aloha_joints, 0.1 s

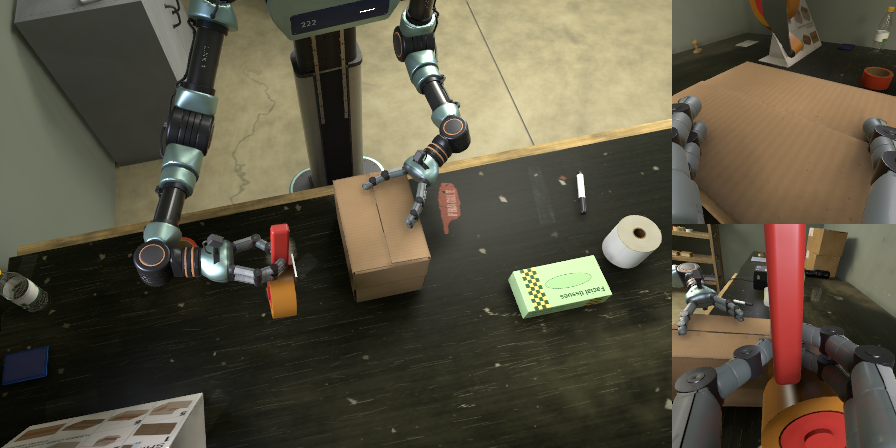R joints 42 28 49 100 -100 -7, 613 -268 359, 14 97 -19, 98 -11 16, 15, tips 0 -15 145, 12 18 147, -12 17 148. L joints -10 -4 103 70 -64 5, 469 18 208, 46 -85 -24, -88 -46 -7, 126, tips 0 75 145, 12 -74 147, -12 -74 147. Torso joints 871. Base. Camera 1082 -213 1318, -47 7 -88, 25 97 -5
[-0.179, -0.066, 1.793, 1.220, -1.114, 0.090, 1.00, 0.000, 0.075, 0.145, 0.012, -0.074, 0.147, -0.012, -0.074, 0.147, 0.729, 0.487, 0.859, 1.751, -1.754, -0.122, 0.12, 0.000, -0.015, 0.145, 0.012, 0.018, 0.147, -0.012, 0.017, 0.148, 0.871, 0.000, 0.000, 0.000]

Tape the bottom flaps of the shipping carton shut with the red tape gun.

[-0.178, -0.064, 1.783, 1.218, -1.113, 0.085, 1.00, 0.000, 0.074, 0.146, 0.012, -0.073, 0.147, -0.012, -0.074, 0.147, 0.787, 0.413, 0.829, 1.797, -1.750, -0.147, 0.00, 0.000, 0.010, 0.132, 0.012, -0.007, 0.136, -0.012, -0.009, 0.136, 0.871, 0.000, 0.000, 0.000]
